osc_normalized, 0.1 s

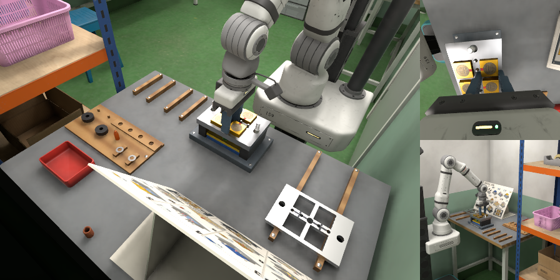R 424 -59 95, 0 0 -100, 100 1 0, 38. Camera 850 153 545, -57 -36 -74, -58 81 6

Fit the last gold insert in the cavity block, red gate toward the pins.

[0.001, 0.000, -0.007, 0.000, 0.000, 0.000, 0.04]
